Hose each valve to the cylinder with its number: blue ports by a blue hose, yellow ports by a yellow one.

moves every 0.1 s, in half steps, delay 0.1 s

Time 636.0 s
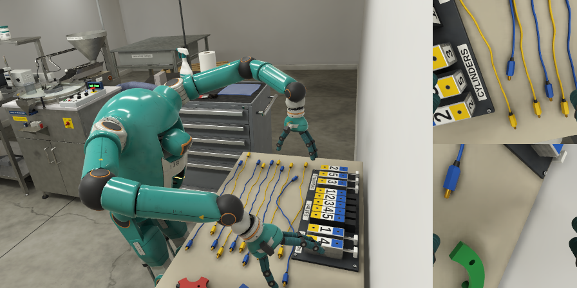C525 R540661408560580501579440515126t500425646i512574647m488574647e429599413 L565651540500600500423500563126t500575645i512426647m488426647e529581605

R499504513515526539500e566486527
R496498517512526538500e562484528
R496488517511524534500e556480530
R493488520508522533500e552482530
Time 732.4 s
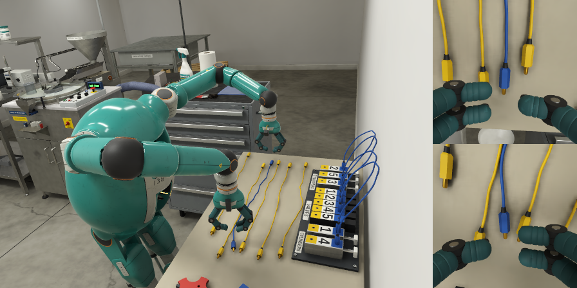C525 R500668454500600500600500499023t500479629i512520631m488520630e450578407 L545668579501600500406501535023t500520629i512481631m488480631e497590632

R474528486500524500500
R468532482500528500500
R470532482500528500500
R470532482500528500500
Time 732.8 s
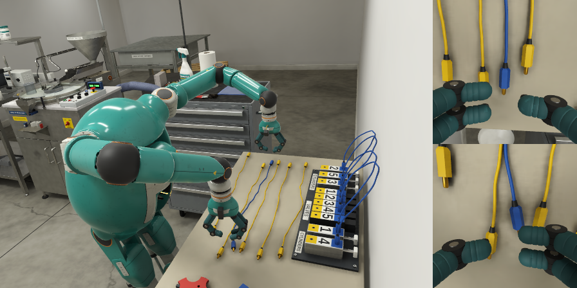C525 R495673451500600500598500482023t500479629i512520631m488520630e448579405 L545668579501600500406501535023t500520629i512481631m488480631e497590632

R470532483500526500500
R481532490500516500500
R494528496e505506502 L497504499
R500520500e508504505 L481522490501500502500
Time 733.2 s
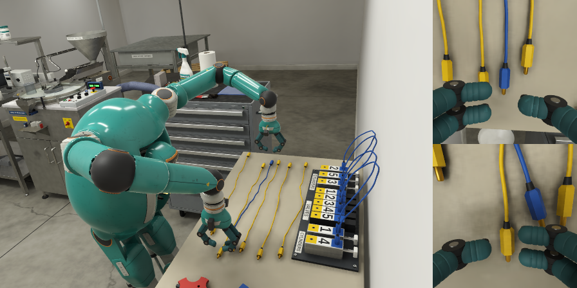C525 R490680448501600500595500468023t500479629i512520631m488520630e445582402 L545668579501600500406501535023t500520629i512481631m488480631e497590632

R501512502500502500500 L460540479
R488506507501508502500 L450550474
R474500512500516500500 L454546474500498500500
R469500514500518500500 L470540483
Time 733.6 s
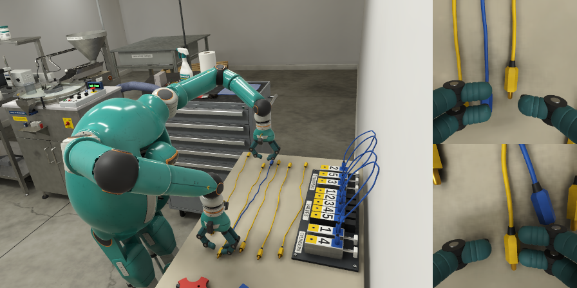C525 R488682449500600500593500463023t500479629i512520631m488520630e446583403 L537676574500600500406500535023t500520629i512481631m488480631e497593632

R470502516500518500500 L490530495
R471500515500520500500 L498522501
R473498512500518500500m500499500 L498512501
R485488506501512502500 L484504504500490500500
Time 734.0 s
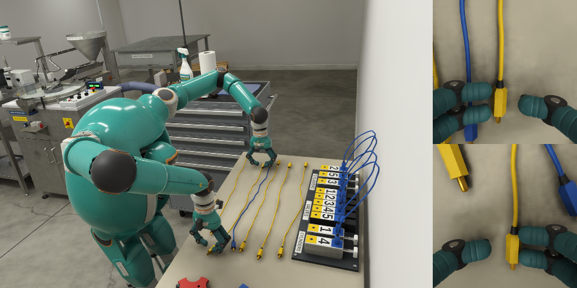C525 R482682452501600500588499452023t500479629i512520631m488520630e445582402 L535682573500600500406500534023t500520629i512481631m488480631e498595632

R501478502500502500500 L467502508500478500500
R522482500499484498500 L459500511500474500500
R534494504499470496500 L461498510500476500500
R541498506498464494500 L479488506501484502500
